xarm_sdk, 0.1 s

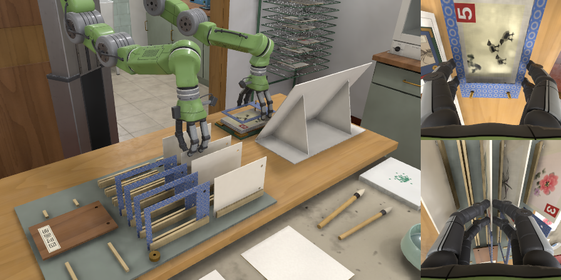R 604 -389 132, 12 -7 -99, 86 -49 14, 1, tips 18 -8 147, 18 9 147, -18 8 148, -18 -9 147. L 644 92 62, -1 -1 -100, -87 49 1, 119, tips 19 68 147, 18 -67 147, -18 -67 147, -18 68 148. Base. Camera 978 -1184 651, -33 81 -49, 92 39 2
right.set_servo_cartesian([604.1, -389.2, 132.3, 171.8, 0.1, 60.5])
right.set_gripper_position(5)
right.move_thumb(18.5, -7.9, 147.3)
right.move_index(18.4, 8.8, 147.2)
right.move_middle(-18.4, 8.2, 147.6)
right.move_ring(-18.4, -8.7, 146.8)
left.set_servo_cartesian([643.5, 92.5, 61.8, 179.6, -0.9, -119.6])
left.set_gripper_position(803)
left.move_thumb(18.5, 68.1, 147.4)
left.move_index(18.4, -67.0, 147.3)
left.move_middle(-18.4, -67.2, 147.1)
left.move_ring(-18.4, 67.6, 147.5)
base.move(0.0, 0.0, 0.0)

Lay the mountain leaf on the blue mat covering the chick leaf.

right.set_servo_cartesian([604.1, -389.3, 133.2, 171.8, 0.1, 60.5])
right.set_gripper_position(0)
right.move_thumb(18.5, -3.9, 144.8)
right.move_index(18.4, 3.4, 144.2)
right.move_middle(-18.4, 1.7, 144.1)
right.move_ring(-18.4, -3.7, 144.4)
left.set_servo_cartesian([643.0, 92.3, 41.1, 179.7, -0.8, -119.8])
left.set_gripper_position(702)
left.move_thumb(18.5, 49.0, 150.7)
left.move_index(18.4, -38.0, 151.3)
left.move_middle(-18.4, -38.4, 150.9)
left.move_ring(-18.4, 39.7, 151.4)
base.move(-0.1, -0.1, 0.0)
